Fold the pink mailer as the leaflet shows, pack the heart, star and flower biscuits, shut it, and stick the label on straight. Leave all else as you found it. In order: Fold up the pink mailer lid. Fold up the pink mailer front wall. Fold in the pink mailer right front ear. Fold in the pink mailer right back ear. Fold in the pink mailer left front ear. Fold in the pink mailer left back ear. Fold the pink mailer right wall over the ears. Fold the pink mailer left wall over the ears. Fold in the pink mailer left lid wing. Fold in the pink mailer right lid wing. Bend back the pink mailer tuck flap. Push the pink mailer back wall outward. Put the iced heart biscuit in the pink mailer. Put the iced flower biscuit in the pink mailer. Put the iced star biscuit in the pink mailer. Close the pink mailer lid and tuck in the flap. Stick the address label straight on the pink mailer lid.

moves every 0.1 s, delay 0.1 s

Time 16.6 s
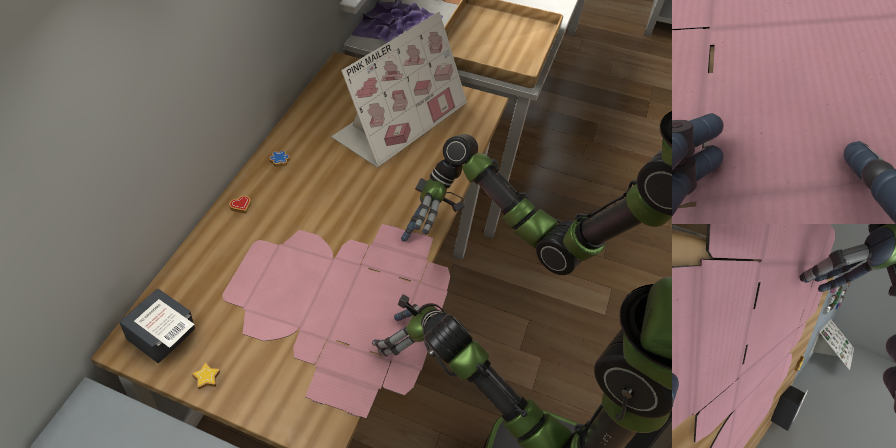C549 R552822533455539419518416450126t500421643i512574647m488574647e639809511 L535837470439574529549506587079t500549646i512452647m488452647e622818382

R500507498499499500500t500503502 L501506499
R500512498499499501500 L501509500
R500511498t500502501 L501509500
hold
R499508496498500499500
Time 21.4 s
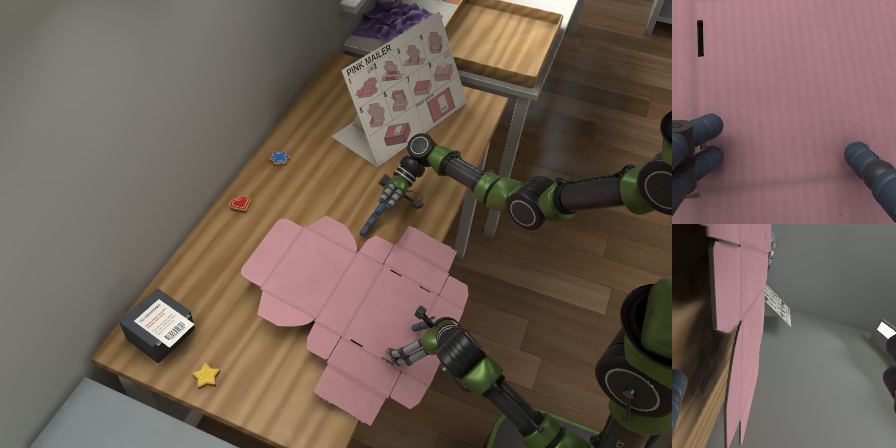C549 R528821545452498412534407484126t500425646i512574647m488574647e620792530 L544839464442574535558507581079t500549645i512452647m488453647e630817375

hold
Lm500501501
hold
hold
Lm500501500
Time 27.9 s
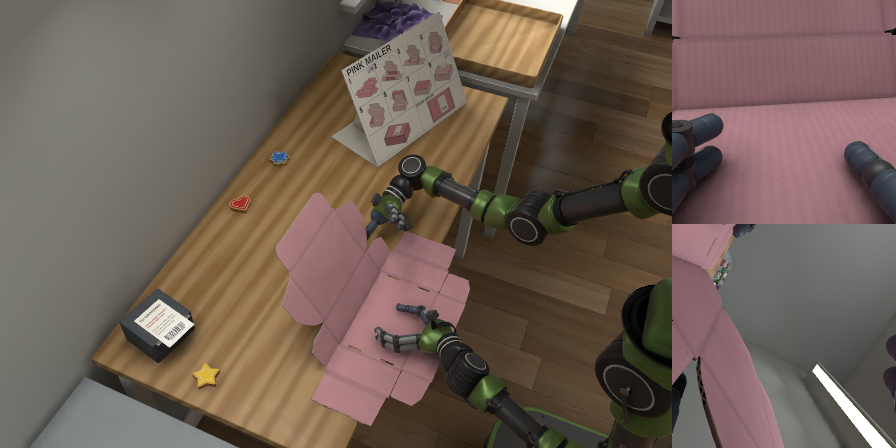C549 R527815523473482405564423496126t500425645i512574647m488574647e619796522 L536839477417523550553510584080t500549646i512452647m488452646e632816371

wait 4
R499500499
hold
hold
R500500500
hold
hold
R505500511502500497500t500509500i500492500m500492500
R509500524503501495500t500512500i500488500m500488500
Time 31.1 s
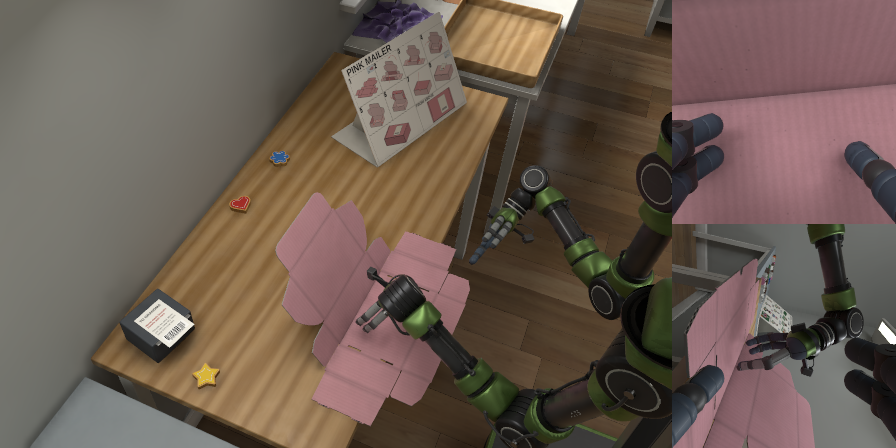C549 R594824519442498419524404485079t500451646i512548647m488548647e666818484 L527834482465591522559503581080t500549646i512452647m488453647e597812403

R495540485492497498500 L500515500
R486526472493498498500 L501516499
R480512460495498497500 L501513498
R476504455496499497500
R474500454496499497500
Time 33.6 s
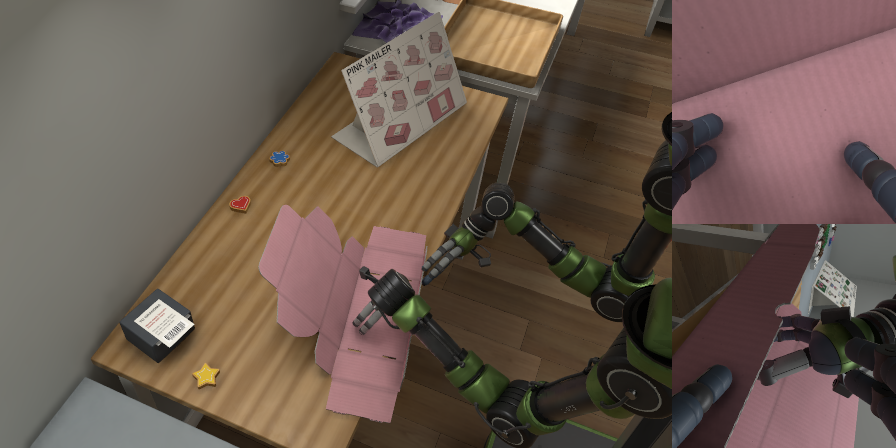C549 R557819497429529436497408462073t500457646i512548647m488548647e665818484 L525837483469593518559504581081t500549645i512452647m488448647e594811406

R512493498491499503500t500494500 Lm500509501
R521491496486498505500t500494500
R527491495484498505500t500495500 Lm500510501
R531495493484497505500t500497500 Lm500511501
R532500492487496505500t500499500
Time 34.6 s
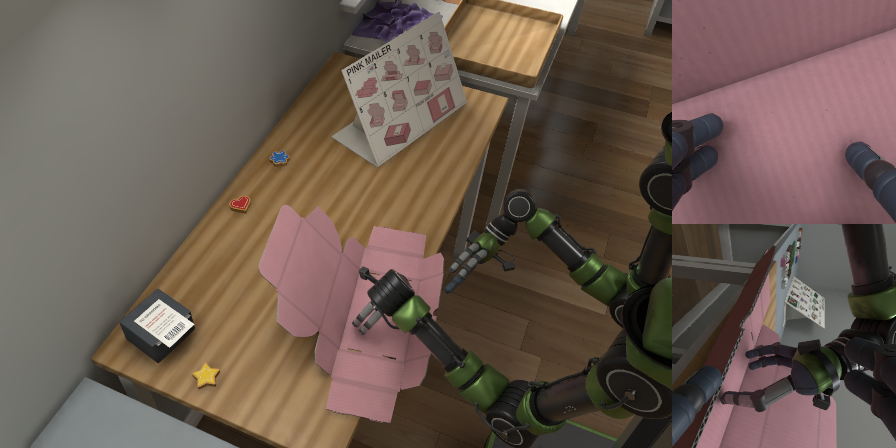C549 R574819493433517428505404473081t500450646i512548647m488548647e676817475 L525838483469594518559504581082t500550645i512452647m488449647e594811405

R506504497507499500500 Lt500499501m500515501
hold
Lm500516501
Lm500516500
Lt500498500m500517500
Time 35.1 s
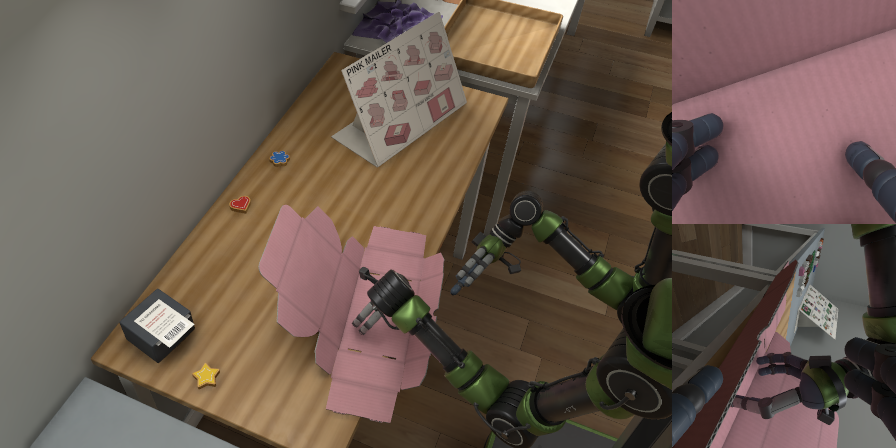C549 R576821492434523429506407465080t500450646i512548647m488548647e678816474 L525837483470594518559504581082t500550646i512452647m488449647e594811405

R500500499499500500500
R500502495494499500500 L504509499501501498500m500518500
R501505491488498501500 L505508499501502498500
R501508487483498501500 L505508498501503498500t500497500m500519500
R501510485480498502500 L506508498501505498500
R501510484480498502500 L507508498501507498500m500519500
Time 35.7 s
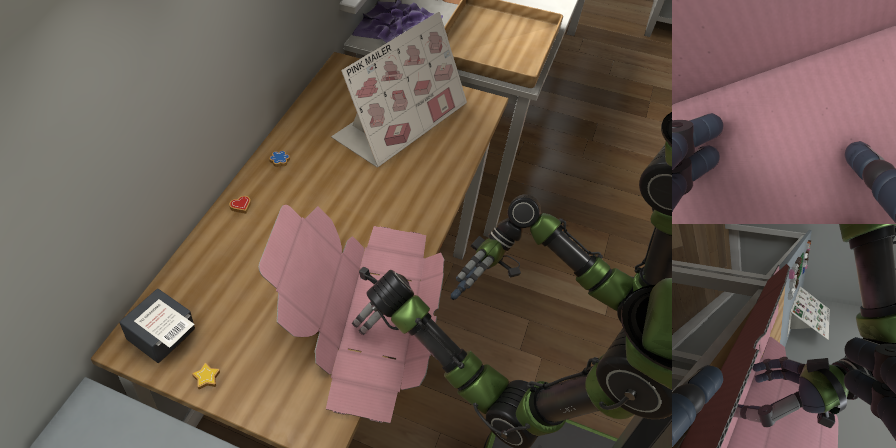C549 R576822490435515426507404474080t500450646i512548647m488548647e678816473 L525837483470594518560504580081t500549646i512452647m488450646e594811405

R502509485482498502500 L508508498501508498500m500519500
R502506490487498501500 L509508498501510498500
R501503494 L510508499501510498500m500518500
L510508499501511498500
L510508499501510498500t500501500
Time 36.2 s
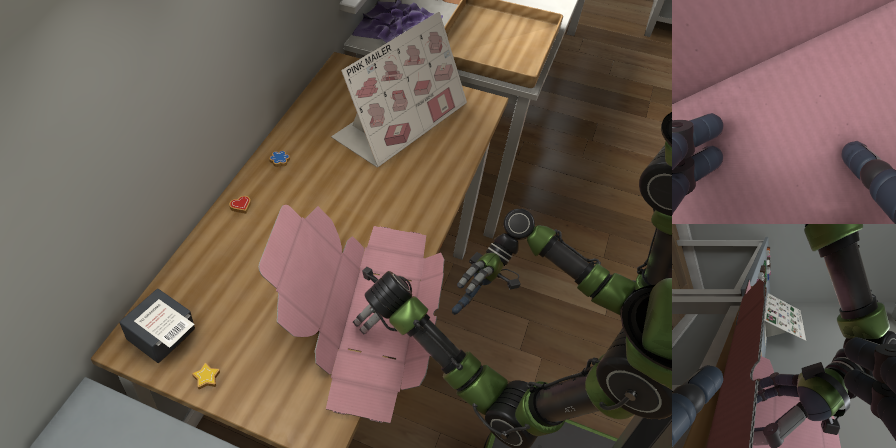C549 R577824485437498423509400496080t500450646i512548647m488548647e679816472 L527837482472594521569504573077t500547646i512452647m488453646e594811405

L509508499501509498500
L508508499501508498500t500502500
L507508499501507498500m500517501
L506508499501505498500t500503500
Lm500516501
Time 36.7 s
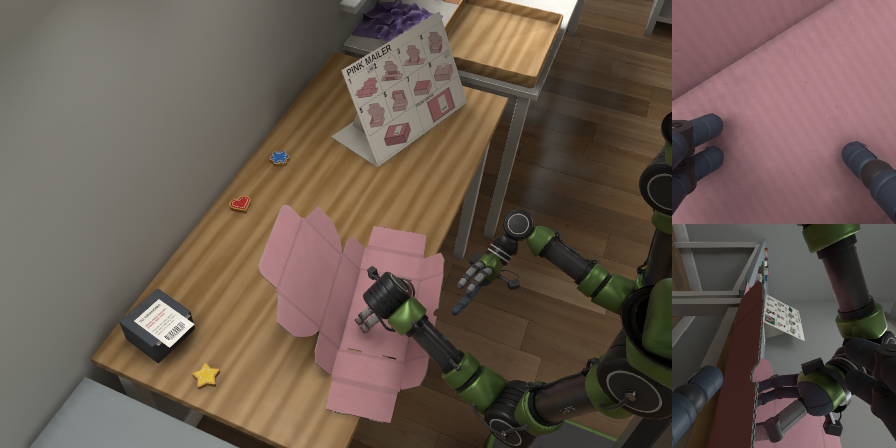C549 R577824485437497423509400497080t500450646i512548647m488548647e679816472 L529837482475594524577504564078t500548645i512452647m488453646e593810405

L505508500501502498500
hold
Lt500502500
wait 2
L504499500
L503491501501499497500m500516500
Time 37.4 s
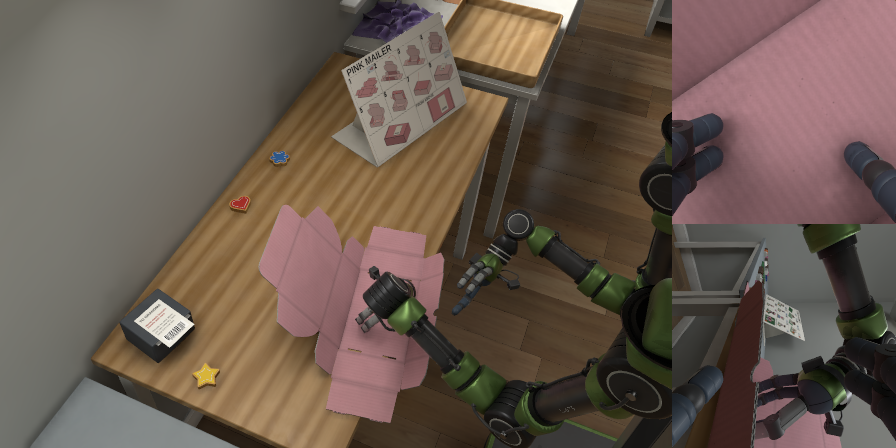C549 R577824485437497423509400497080t500450646i512548647m488548647e679816472 L529837482475594525578504562079t500549645i512452647m488452647e593810405

L501487506500494496500
L496487511499488495500t500499500m500505500
L493490515497483493500m500490500
L492495517496480492500m500486500
L491498518496479492500
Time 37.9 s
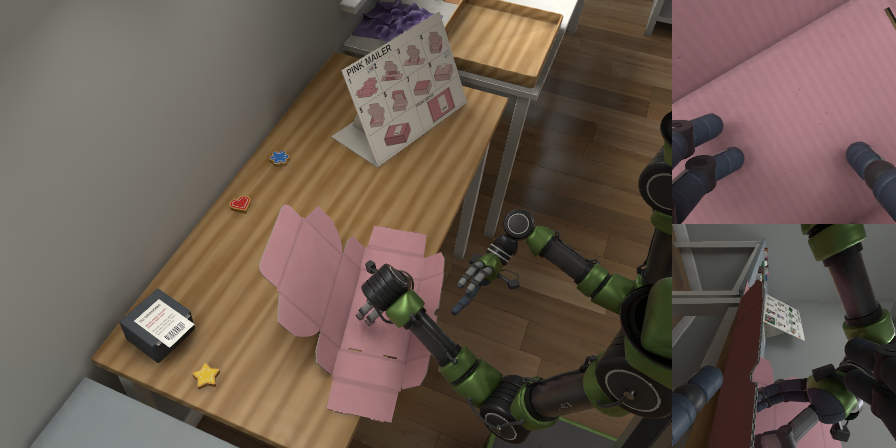C549 R577824485437497423508400497080t500450646i512548647m488548647e679816472 L529834484478595521572501569074t500550645i512452647m488465647e591809408

R500500501500499500500 L490500519496478492500m500493499
R494499507500495500500 L490500519496478493500
R488498515500489500500 L491501518496479493500
R482497521500484500500 L493506514496483494500m500499500
R479496524500483500500 L495512509497489496500
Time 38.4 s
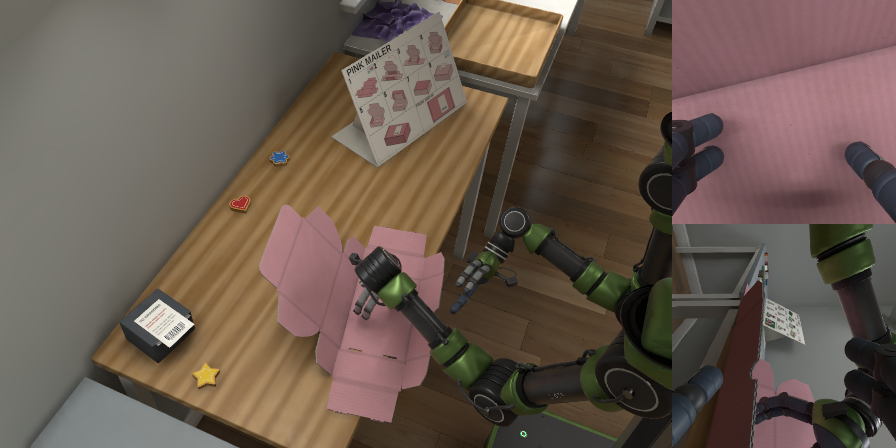C549 R575824487440497420509400497080t500450646i512548647m488548647e676817475 L525834491485598510549499587080t500550645i512452647m488453646e586805415

R477490521502487500500 L498517504499494498500
R476483515504493499500 L500517501
R475478508507499499500 L501512499
R473478504509503499500
R470481503511505499500 L501510498
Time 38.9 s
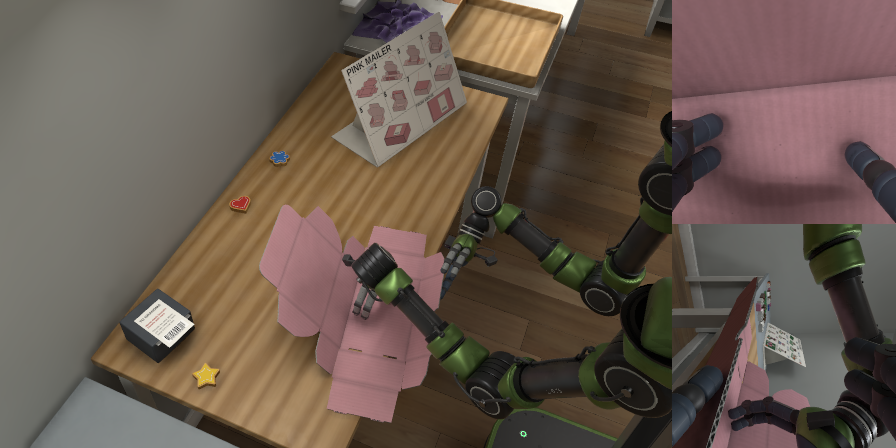C549 R566820494453500412508400495080t500450646i512548647m488548647e660817488 L524838494487599505540500592080t500549645i512452647m488451645e585803417

R467485502513506500500t500501500
R465490502514506500500 Lm500502502
R464496501516505501500
R465502501516504500500 Lm500502503
R468507500517503500500t500502500 Lm500503503
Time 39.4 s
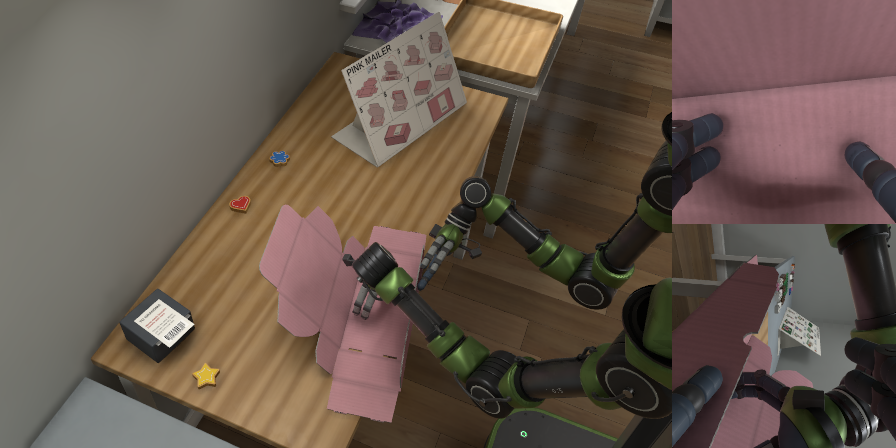C549 R554815494448515416507403479080t500450645i512548647m488548647e653816492 L524838494487599505540501592080t500549645i512452647m488451645e585803417

R472511499516503500500
R477513498515502500500
R484510498t500499500
R492505499t500498500
R503497500497500501500t500496500 Lm500504502
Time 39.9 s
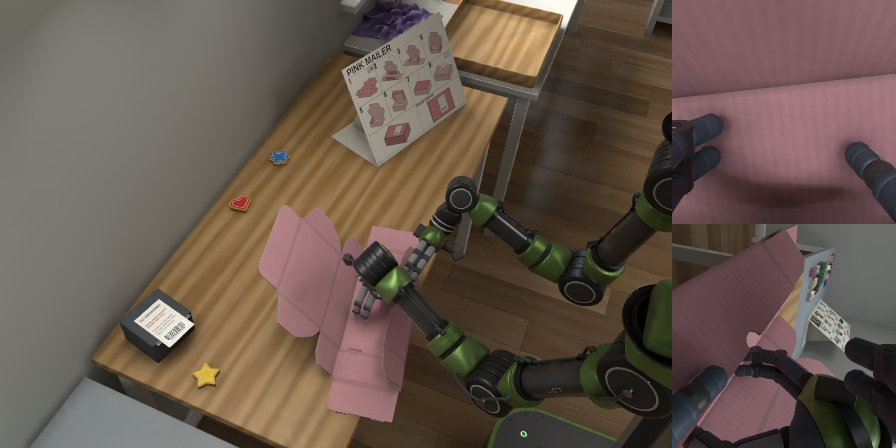C549 R544819494445532422505409459076t500454645i512548647m488548647e647815493 L523838494486599504540502592081t500549645i512452647m488450646e584803418

R513491500490499502500t500495500 Lt500499500m500505502
R523488500485498502500t500494500
R531488500483498502500t500494500 Lm500506502
R536492499482497501500
R537498499484496501500t500496500 Lm500507502
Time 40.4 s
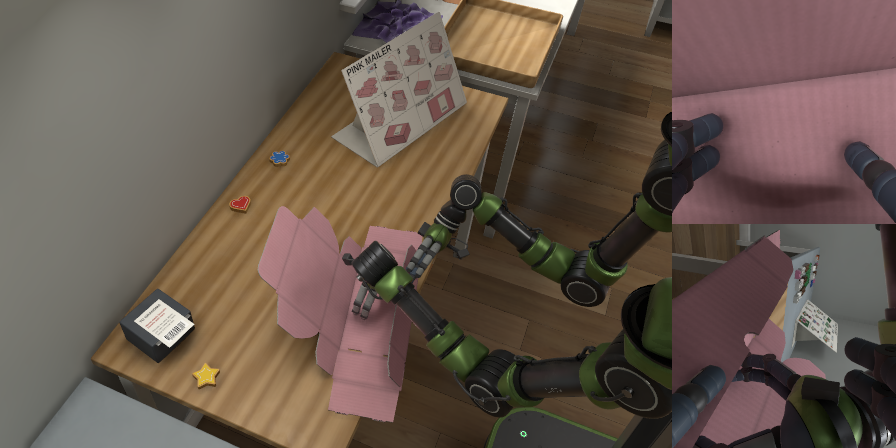C549 R549816495446522419507405470079t500452645i512548647m488548647e650816493 L523838494486599504540502592081t500549645i512452647m488450647e584803418

R536505498493495502500
R533511498503494503500
R527513498511495504500t500501500 Lm500508502
R521512499515496503500t500502500 Lt500500501
R513508499512498502500t500503500
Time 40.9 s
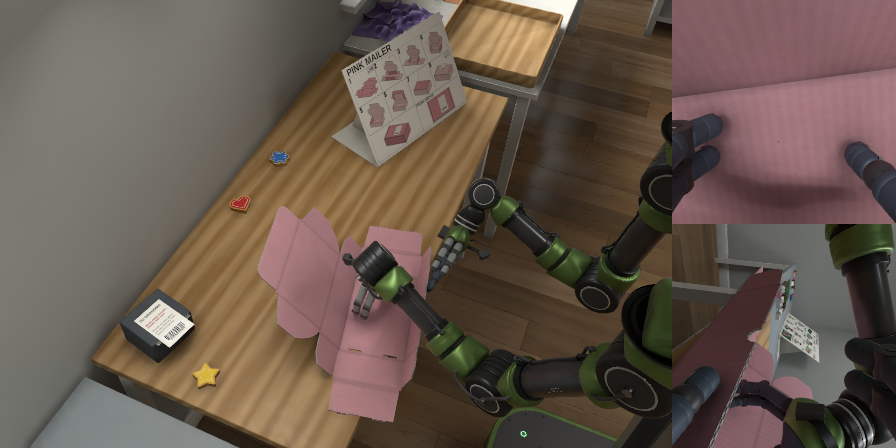C549 R562818494450515415511403477082t500448645i512548647m488548647e658817489 L523838494486599504540502592080t500549645i512452647m488450647e584803418

R507504499
R503502499503499501500 Lm500508501
Lm500509501
Lt500499500
hold
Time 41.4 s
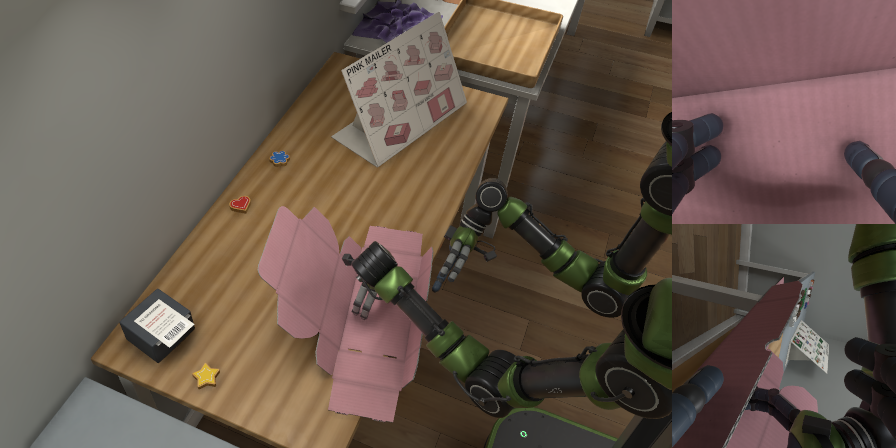C549 R566820494452523415513407467080t500451645i512548647m488548647e661817487 L523838494486599504540502592081t500549646i512452647m488451647e584803418

R502500500 L503509498
R510499500502498500500 L503501498t500499499m500509501
R520499502505497501500 L505492499
R531501504510496501500 L516490500502498500500m500509501
R538505506514497502500 L527490501502496501500
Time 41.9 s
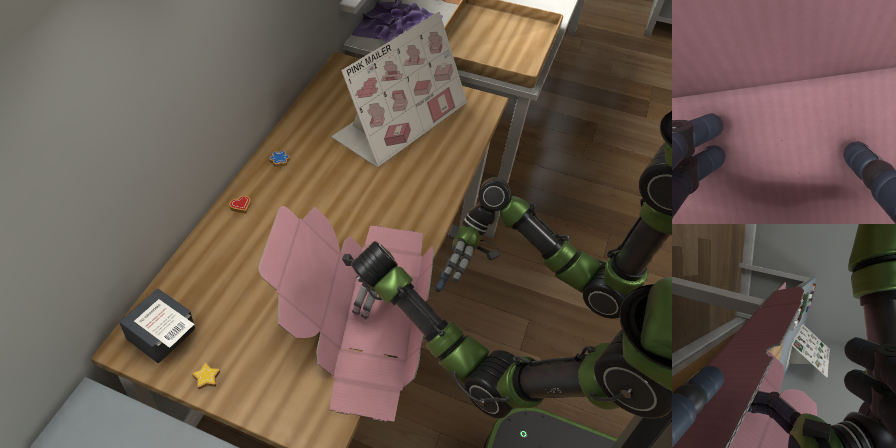C549 R569820495453525415515408465080t500451645i512548647m488548647e662818486 L524837494487599505540501592077t500548645i512452647m488456647e585803417

R536512507517499501500 L538494502502495502500m500497500
R529517507519502501500 L543499502501494502500t500501500m500494499
R520520508519505501500 L545502503501494502500m500493499
R515519507518505501500 L543503502501494501500
R509514505513504500500 L537502499501497501500
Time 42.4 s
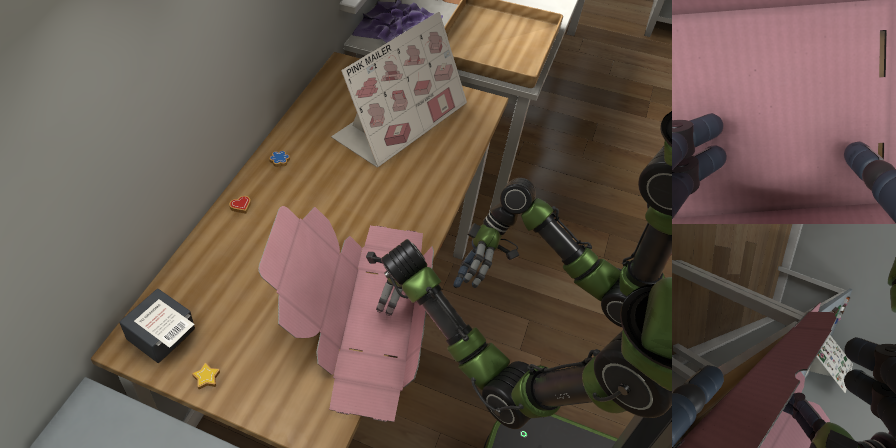C549 R581826498451543424516418444080t500451645i512548647m488548647e671817479 L538836495484599505533500594079t500549645i512452647m488453647e593808414

L531501494501501501500
R502503501 L524501489500504501500
L520501487500506500500
L517501485500507500500
R501500499 L516499485500508500500
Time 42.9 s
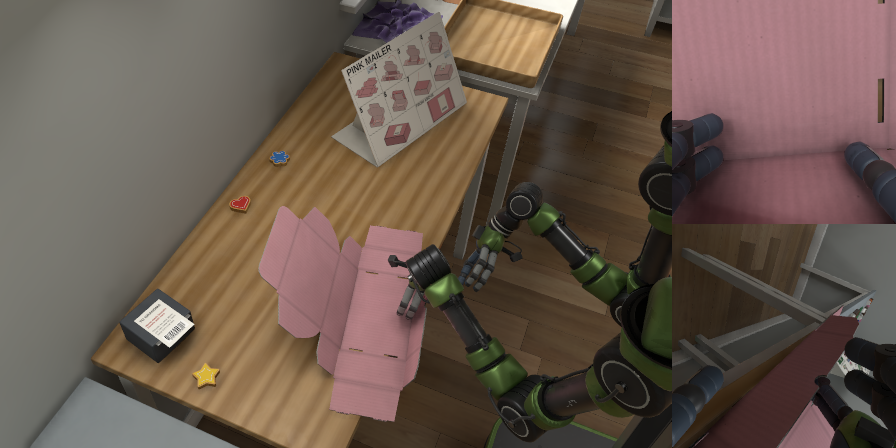C549 R582829500450549429514424437080t500451645i512548647m488548647e675817476 L549836493483598506536500593080t500549645i512452647m488452647e601811409

L515499484500509500500
L514499483500510499500
L512500482500510499500
L511500482500510500500
L507500487500507500500
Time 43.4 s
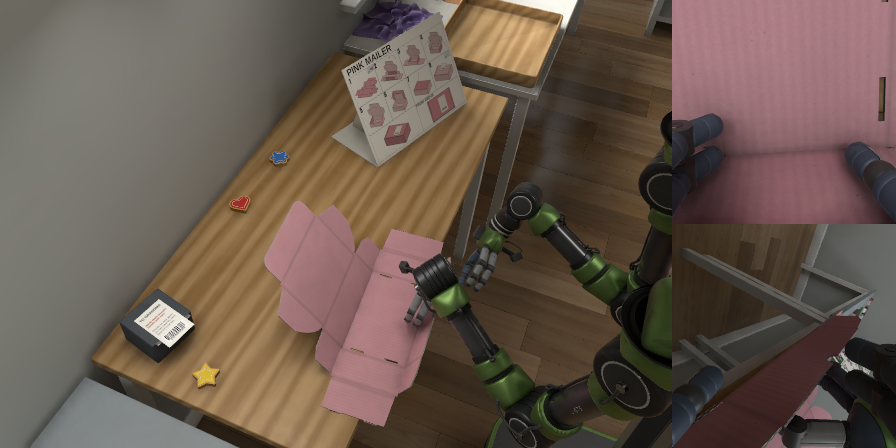C549 R582829500450549429514424437080t500451645i512548647m488548647e675817476 L555836487485598509547500588080t500549645i512452647m488452647e604813404

L505500492
Lt500500501
L501500498
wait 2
Lt500499500
Lt500499499
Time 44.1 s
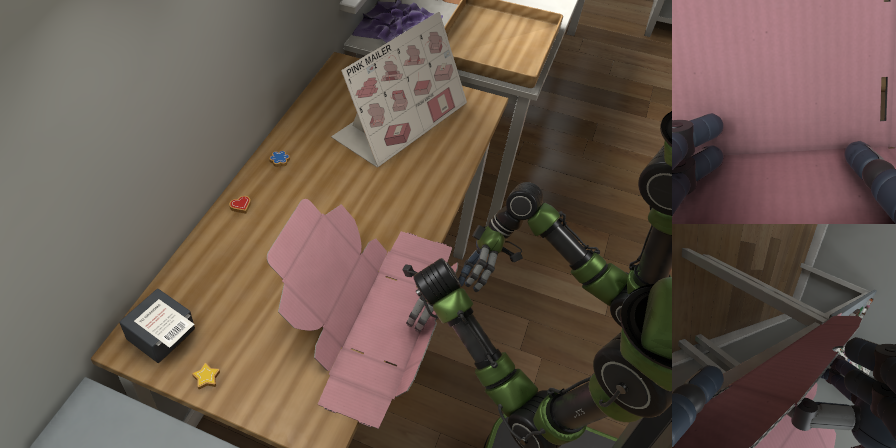C549 R582829500450549429514424437080t500451645i512548647m488548647e675817476 L556836484485598509551500586080t500550646i512452647m488452647e606814402

L494499501500501500500
L483497504
R499498498497501500500 L470495507499502499500
R498495496490503500500 L459493510499503498500
R496492494484504500500 L453493511499503498500
R496490493480505500500 L450493511499503498500
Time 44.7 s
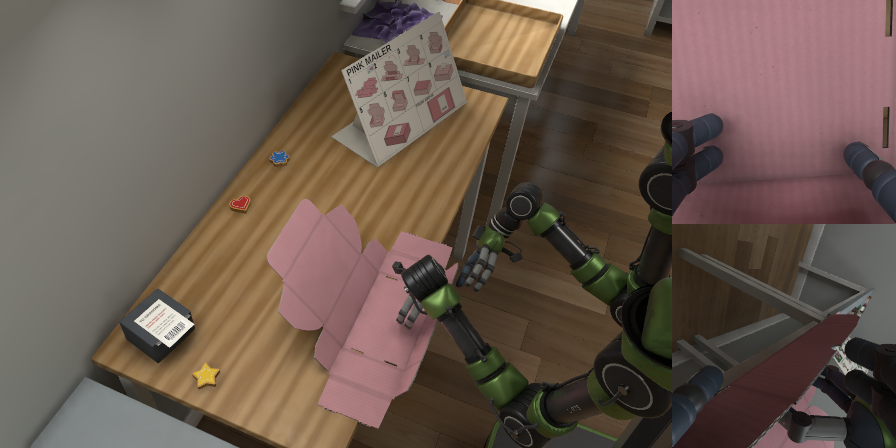C549 R582828499448545427513420441080t500451645i512548647m488548647e674817476 L547835487487599508553500585079t500549645i512452647m488452647e597811408

R495489492478506500500 L454498511
R495489491476506500500 L463506510
R495488490476506500500 L475513507500501500500
R495488490476506500500 L486518504
R493487488477506500500 L494516501
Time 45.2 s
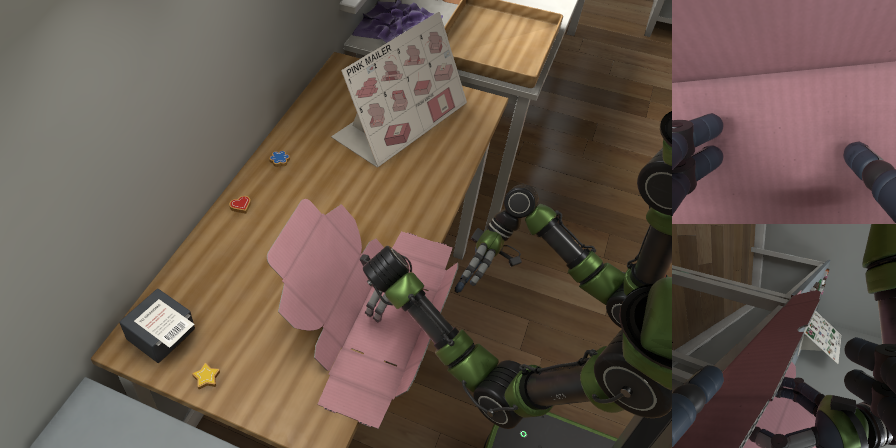C549 R580824496443525421509407464080t500451645i512548647m488548647e673817476 L532836490489599508555500584079t500549645i512452647m488452647e588806414

R489488483478506499500
R482488478483505499500 L500510499
R475489474
R471488478498503500500 Lt500501501m500501502
R468486488504504499500
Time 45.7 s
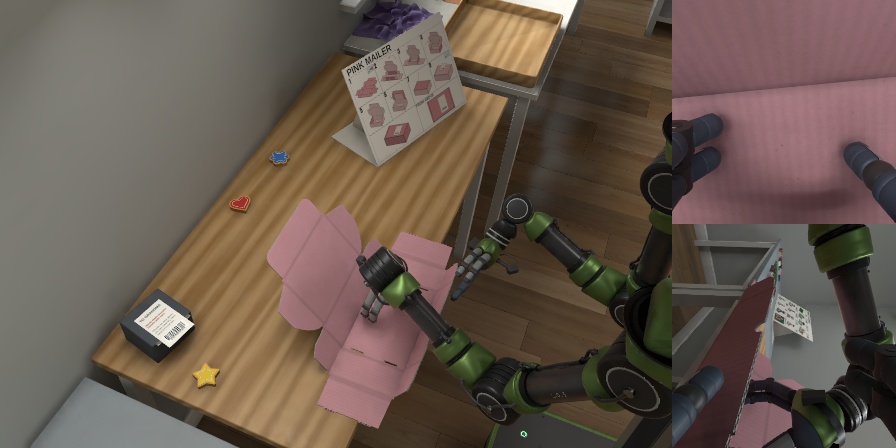C549 R575819489438505422506401489080t500451645i512548647m488548647e674817476 L530838491488599507555501584079t500548645i512452647m488451645e587805415

R467487498509505499500 Lm500501503
R465490504513505498500
R465496506515505497500
R464502506517504497500
R466509506518503497500 Lt500501500
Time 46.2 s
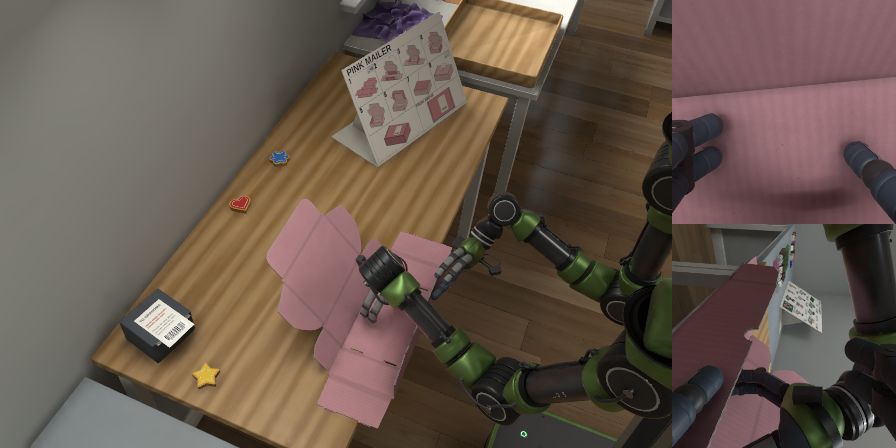C549 R562815487434515427503403478080t500451645i512548647m488548647e669817482 L530838491488599507555501584079t500549646i512452647m488452646e587805415

R469514505518503497500
R473518503518502496500
R478519501517502497500
R483516500514502498500
R488511499509501499500t500493500 Lm500503502
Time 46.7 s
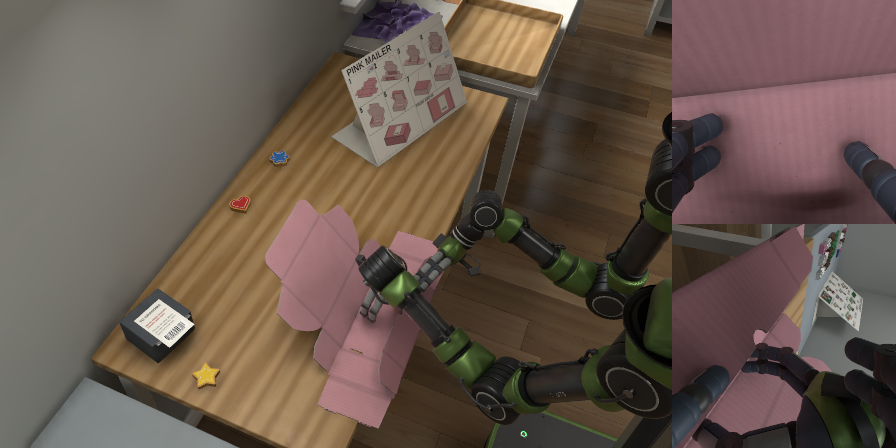C549 R551821489433534435497410456074t500457645i512548647m488548647e661817486 L530838491487599507555502583080t500549646i512452647m488450646e587805415

R496504498501500500500t500489501
R505494499492499502500t500485501 Lm500506502
R514487499485498504500t500483501 Lm500507502
R523483497480497505500t500483500 Lm500508502
R531483497479497505500t500485499
